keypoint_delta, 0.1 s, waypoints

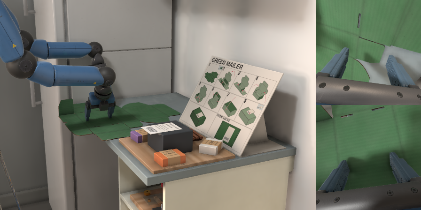R -246 489 1602, -23 84 49, 91 0 42, 87. L -233 460 1800, 25 95 -20, -41 29 86, 80. Base. Camera 1350, 0 27 96, 100 0 0

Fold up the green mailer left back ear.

R499509500496500497504501501 L502501501499501499499501499 B500500500
